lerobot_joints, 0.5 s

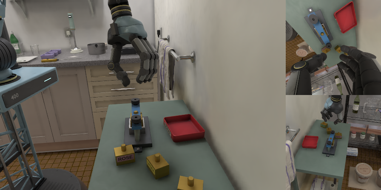R joints -4 15 -7 115 -22 39 26, 669 -97 220, 22 -28 -94, 95 -17 27, 39, tips 0 -33 175, 30 30 177, 0 30 177, -30 30 177. Torso joints 478. Camera 819 -663 403, -21 90 -38, 98 20 -5
{"j1.pos": -4.2, "j2.pos": 14.6, "j3.pos": -7.3, "j4.pos": 115.2, "j5.pos": -22.4, "j6.pos": 38.7, "j7.pos": 25.9, "grip.pos": 26, "thumb_x.pos": 0.0, "thumb_y.pos": -32.8, "thumb_z.pos": 174.8, "index_x.pos": 30.3, "index_y.pos": 29.9, "index_z.pos": 177.3, "middle_x.pos": 0.0, "middle_y.pos": 29.9, "middle_z.pos": 177.3, "ring_x.pos": -30.3, "ring_y.pos": 29.9, "ring_z.pos": 177.3, "t1.pos": 477.9}

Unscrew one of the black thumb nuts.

{"j1.pos": -6.2, "j2.pos": 19.1, "j3.pos": -14.8, "j4.pos": 111.3, "j5.pos": -5.6, "j6.pos": 41.8, "j7.pos": 66.6, "grip.pos": 29, "thumb_x.pos": 0.0, "thumb_y.pos": -34.8, "thumb_z.pos": 175.8, "index_x.pos": 30.3, "index_y.pos": 32.9, "index_z.pos": 178.4, "middle_x.pos": 0.0, "middle_y.pos": 32.9, "middle_z.pos": 178.3, "ring_x.pos": -30.3, "ring_y.pos": 32.9, "ring_z.pos": 178.3, "t1.pos": 477.8}
